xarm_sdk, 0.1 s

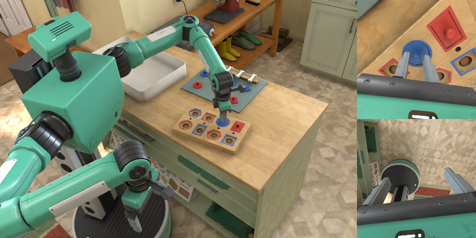R 524 -335 1133, 0 0 -100, 0 -100 0, 110. L 533 330 882, 0 0 -100, 52 -85 0, 28. Base. Camera 850 -691 1882, -35 65 -68, 92 39 -10
right.set_servo_cartesian([523.6, -335.1, 1133.1, 179.9, 0.1, 0.0])
right.set_gripper_position(850)
left.set_servo_cartesian([533.0, 330.0, 882.1, -180.0, 0.2, 31.3])
left.set_gripper_position(220)
base.move(0.0, 0.0, 0.0)

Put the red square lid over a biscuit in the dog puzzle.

right.set_servo_cartesian([523.3, -335.2, 1133.2, 179.9, 0.0, 0.0])
left.set_servo_cartesian([533.1, 347.3, 912.3, -180.0, 0.2, 31.3])
base.move(-0.1, -0.1, 0.0)
